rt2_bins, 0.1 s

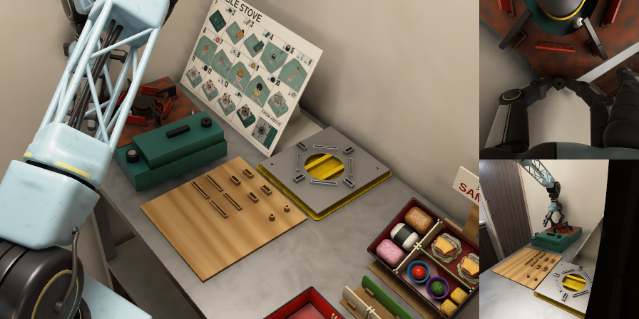R 659 516 94, -1 8 -100, -91 -41 -2, 22, tips 0 -24 176, 30 108 169, 0 22 177, -30 109 169. Camera -116 -457 969, 61 41 -68, 56 -83 1

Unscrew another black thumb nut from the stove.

0 128 128 128 127 131 95 215 128 127 128 128 128 128 128 129 127 128 128 128
